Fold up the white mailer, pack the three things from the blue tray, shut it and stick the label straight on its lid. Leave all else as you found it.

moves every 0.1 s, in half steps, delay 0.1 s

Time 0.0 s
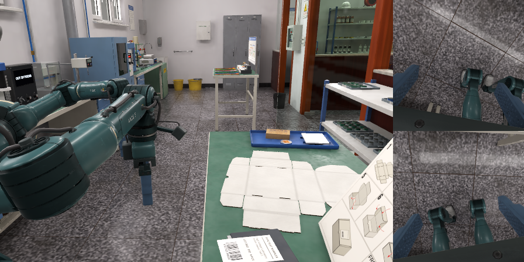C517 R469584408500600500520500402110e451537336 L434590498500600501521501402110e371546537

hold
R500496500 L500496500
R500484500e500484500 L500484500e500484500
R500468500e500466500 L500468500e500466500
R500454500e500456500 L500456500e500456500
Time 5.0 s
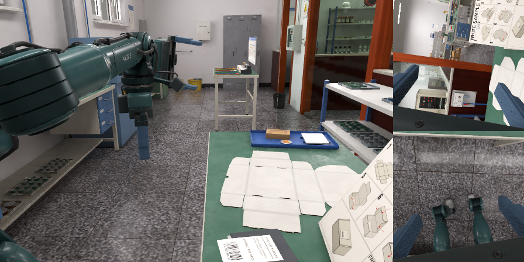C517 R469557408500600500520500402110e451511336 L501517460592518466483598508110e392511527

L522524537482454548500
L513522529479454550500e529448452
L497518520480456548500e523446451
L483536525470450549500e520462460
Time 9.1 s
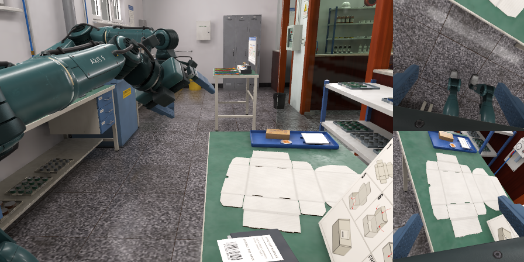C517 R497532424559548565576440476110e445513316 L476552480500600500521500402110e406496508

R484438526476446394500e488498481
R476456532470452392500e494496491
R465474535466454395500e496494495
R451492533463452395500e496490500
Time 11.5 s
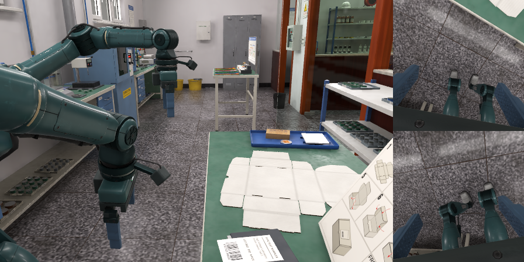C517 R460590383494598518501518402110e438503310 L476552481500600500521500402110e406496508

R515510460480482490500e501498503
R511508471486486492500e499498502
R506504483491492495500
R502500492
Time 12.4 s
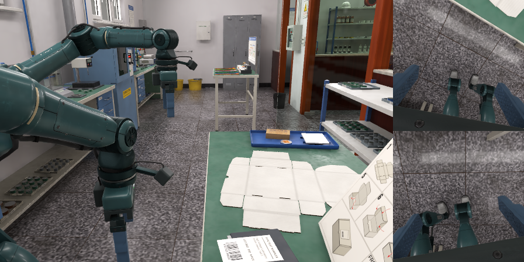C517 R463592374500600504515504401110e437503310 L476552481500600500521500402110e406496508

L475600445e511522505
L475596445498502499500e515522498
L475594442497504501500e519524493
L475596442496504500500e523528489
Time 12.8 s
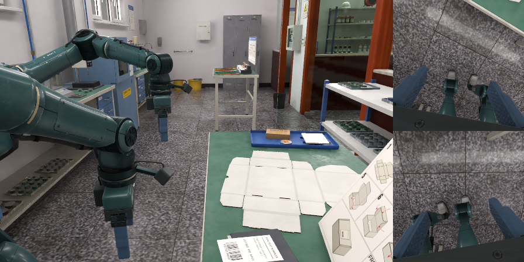C517 R463592374500600504515504401082e437503310 L471572470500600499518499402083e409501509

R500500500 L475596445
L476590448498502499500
L485554467
L495518490498502499500
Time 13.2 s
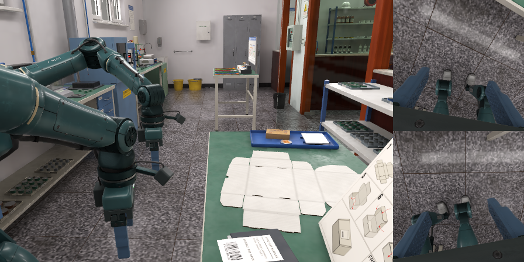C517 R463592374500600504515504401082e437503310 L466594456500600497516497401082e415509505

hold
hold
hold
hold
hold
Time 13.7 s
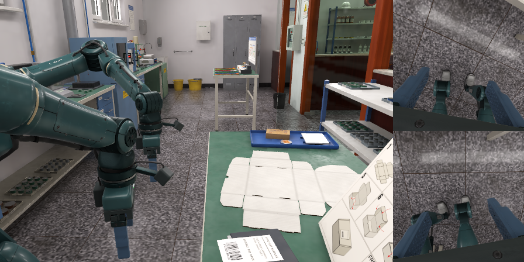C517 R463592374500600504515504401082e437503310 L465595456501600497515497401082e415509505

B501503499
B503506497
L500500500 B505508496
B507511495
B508514494
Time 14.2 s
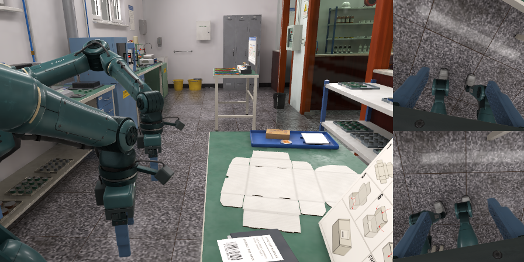C517 R463592376500600504514504401082e437503311 L466595458501600497514496401082e417509507

B509517492
B511519491
B512521490
B514523489
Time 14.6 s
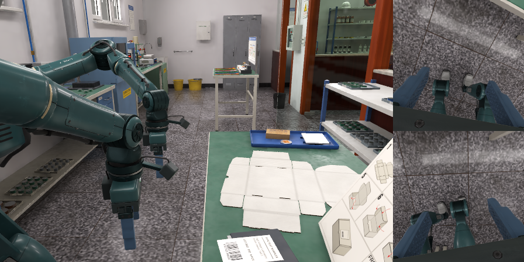C517 R465592381500600504512504401082e438503317 L470594462501600497512497401082e421509513

B515526488
B516528487
B517530486
B518531486
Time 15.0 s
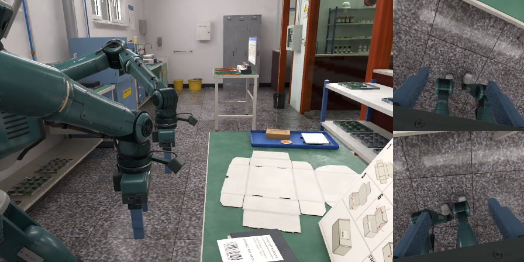C517 R469592389500600504508504400082e439503326 L476595470501600497509497400082e429509523

B519533485
B520535484
B521537483
B522537483
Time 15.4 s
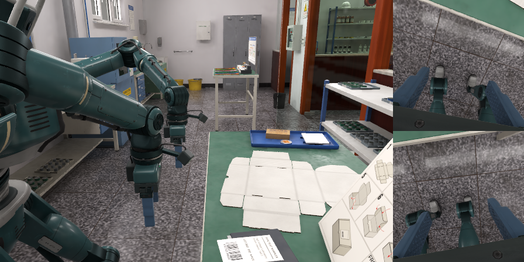C517 R473592399500600504504504400082e440503338 L484595480501600497504497400082e440509535

B523538482
B523538482
B523539482
B522539482
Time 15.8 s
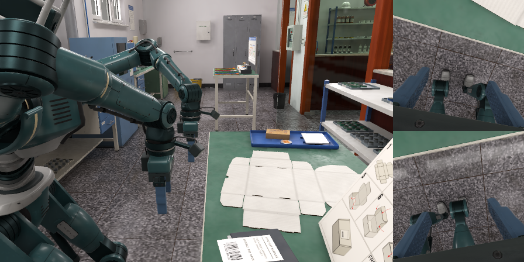C517 R479592411500600504499504400082e443503352 L495595491500600497499497400082e453509548

B523540481
B523540482
B523539482
B523538482
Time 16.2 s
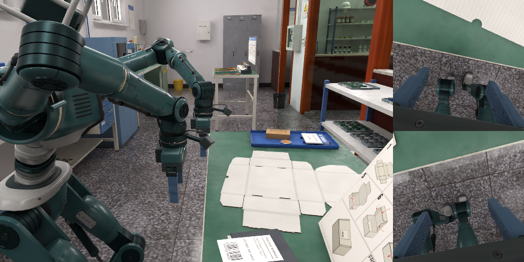C517 R486592423501600504493504400082e446503366 L506595502500600497493497400082e468509561

B522538482
B521537483
B521536484
B520534484
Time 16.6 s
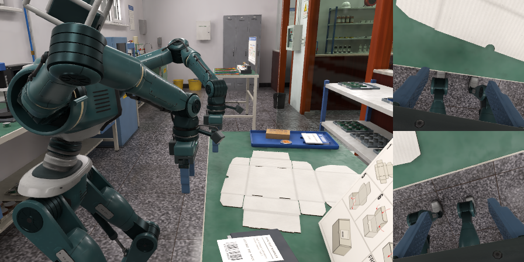C517 R493592434501600504488504401082e450503379 L517595512500600496488497401082e482509573

B519532485
B518531485
B517530486
B516528487
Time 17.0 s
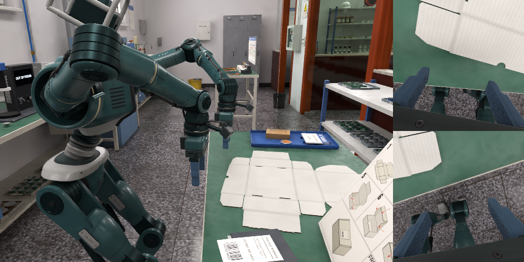C517 R499592443501600504483504402082e455503390 L527595520500600496483497401082e495509582

B515525489
B513523490
B512521490
B510518491
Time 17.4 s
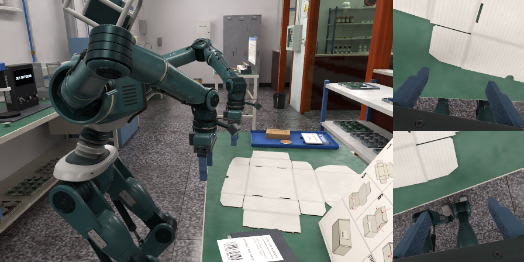C517 R505592450501600504480504402082e458503399 L536595526500600496480497402082e506509590

B509516493
B507513494
B506510495
B505508496
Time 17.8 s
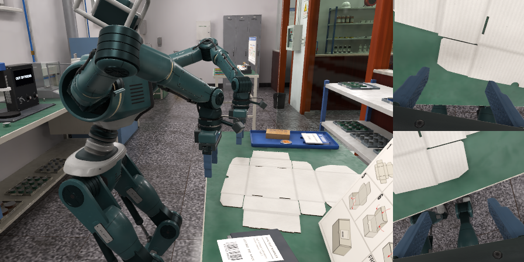C517 R509592455501600504477504403082e461503405 L541595530500600496477496403082e513509594

B503505498
hold
hold
hold
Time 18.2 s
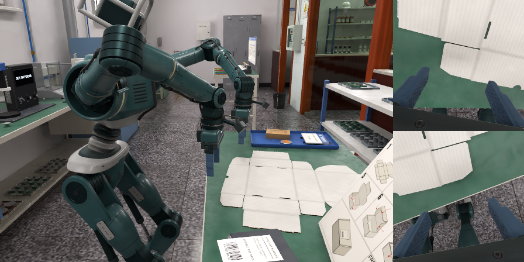C517 R510592456501600504477504403082e462503406 L543595531500600496477496403082e515509595

hold
hold
R527506491e511522497 L498500496
R554510484500498500500e522544495 L494500494
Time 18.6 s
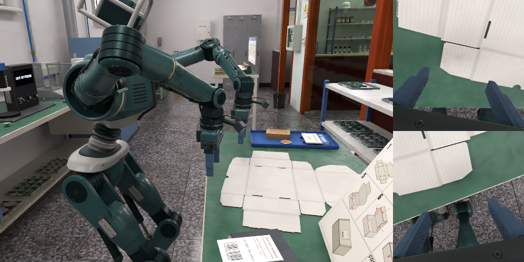C517 R510592456501600504477504403082e462503406 L543595531500600496477496403082e515509595

R566514480e528546501 L494500491500498500500
R559512480 L495500492
R535506489 L495500497
R514502497
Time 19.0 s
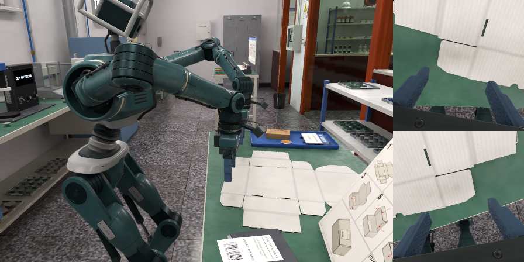C517 R523595452501600504477504403082e467511407 L541595529500600496478497403082e515509594

hold
R500500500
R500506500 L502508501
R504540500e511534497 L508540502501500503500
R508578498e520556498 L514576504
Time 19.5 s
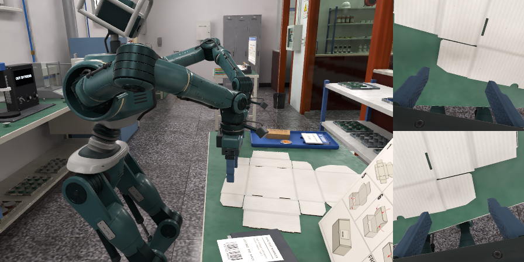C517 R524595452501600503477504403082e468511407 L541595529500600496478496403082e515509594

R509594496e525554506 L516590505
R507584500500498500500e525540513 L511582505e514564497
R504564500 L507562504e510558499
R502544501 L503544502
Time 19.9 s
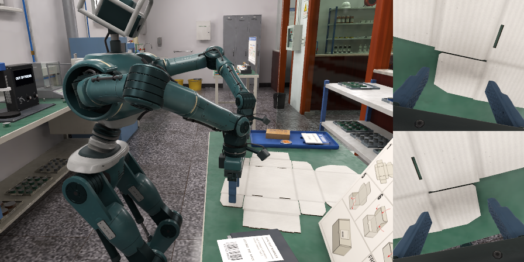C517 R525613451500600503478503403082e473522408 L544612530498600497477497403082e518520592

R500522500 L501522498
R500512500
hold
hold
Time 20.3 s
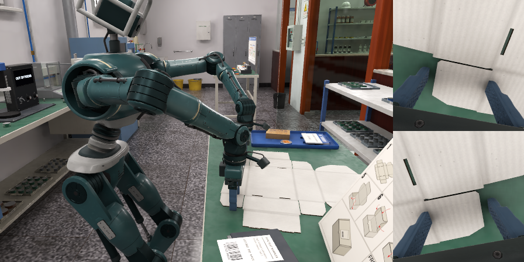C517 R525617451501600502478503402082e474525409 L545617531500600497478497403082e519524591

R502508513 L494510487
R502506523 L491506476
R504506521 L490506478
R501504514500500500500 L494506487502500501500
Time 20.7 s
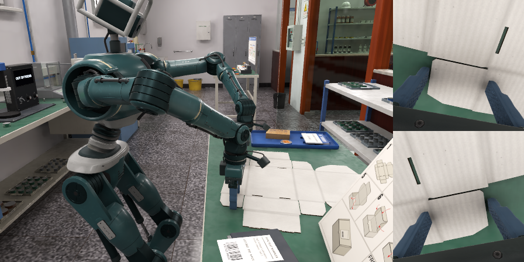C517 R526617454501600502478503402082e475525410 L544617528499600497478497403083e519524590

R500498507486500503500 L494498491513500498500
R501488510477500507500e529490532 L495488490524500496500
R502474513486500503500e514496516 L495476485514502499500
R503462518506500499500e493494493 L493464481496502502500
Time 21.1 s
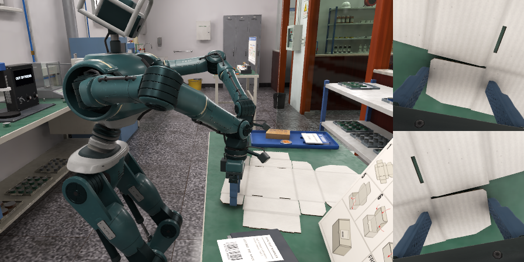C517 R526616454498600491478491403084e479523414 L544615528502600509478509403084e519522584

R504454524519500495500e481492481 L492454474482500503500
R504458524525498494500 L491458476475500506500
R497482501525498494500 L497482498475500506500
R493510477522500495500 L504510524478500505500
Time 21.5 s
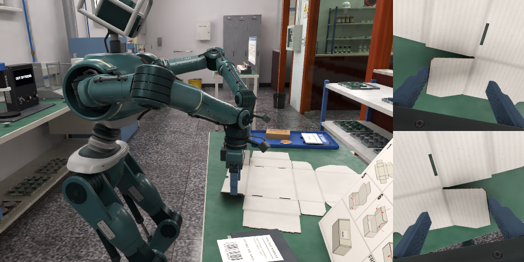C517 R527607457501600502478502402083e475522411 L543606525499600498477498403083e519519588

R493532472517500496500 L505532526482500506500
R498542485511500497500 L503542514488500504500e499526521
R503530507508500498500 L499530494492500502500
R505510519507500500500 L495510481492500502500
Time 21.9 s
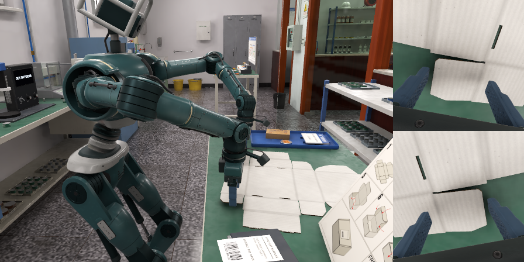C517 R525614453503599513479513403082e469527405 L544613529496599487478486403082e518524597

R505488519506500499500 L495488481493500500500
R503472518507500497500 L495472481493500500500
R504462524509500496500 L494462475492500502500
R506460529511500497500 L493460470489500503500
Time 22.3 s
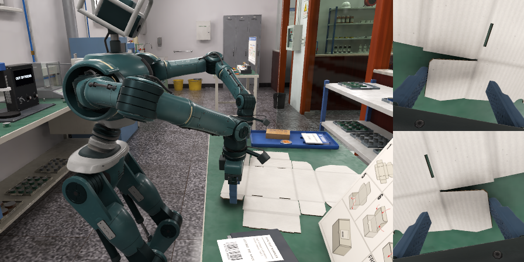C517 R526611455504599517478517404084e469527404 L543610527496598483478483404084e518524597

R507462535513498498500 L491462464489502503500
R509466536510500499460 L491466464489500503460
R510470541508500498460 L490470459492500502460
R509478546506500499460e520486517 L488478455494500501460e504488470
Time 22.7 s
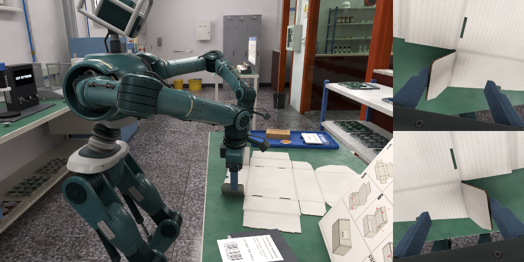C517 R528603462505597523478524405078e469525405 L542602520494597476478475405074e517522597

R510490548506500499460 L490490452494500501461
R509504546506500499466 L491502454494500501500
R510518541511500497500 L490518459489500503500
R510530534519500495500 L490530466481500505500
